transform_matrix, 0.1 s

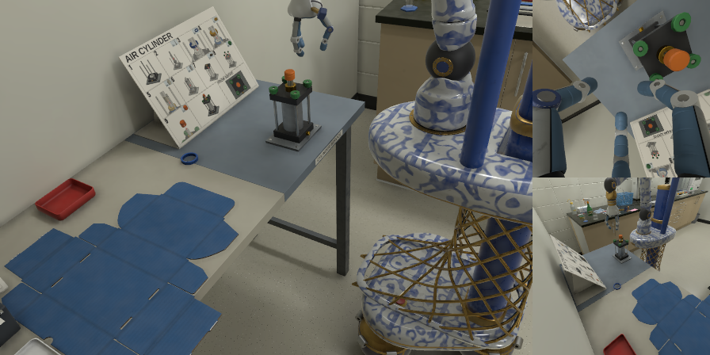R 429 49 1058, -1 -1 -100, 87 49 -1, 55, tips 0 -42 147, 28 16 147, -28 16 147. Base. Camera -215 1106 1580, 49 -62 -61, -82 -56 -10
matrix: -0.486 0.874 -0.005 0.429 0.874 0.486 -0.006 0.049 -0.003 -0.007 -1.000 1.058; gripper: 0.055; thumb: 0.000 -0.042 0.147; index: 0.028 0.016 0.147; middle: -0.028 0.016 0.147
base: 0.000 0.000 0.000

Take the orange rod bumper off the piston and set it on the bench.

matrix: -0.335 0.942 -0.002 0.429 0.942 0.335 0.002 0.066 0.003 -0.001 -1.000 1.057; gripper: 0.043; thumb: 0.000 -0.029 0.147; index: 0.025 0.014 0.147; middle: -0.025 0.014 0.147
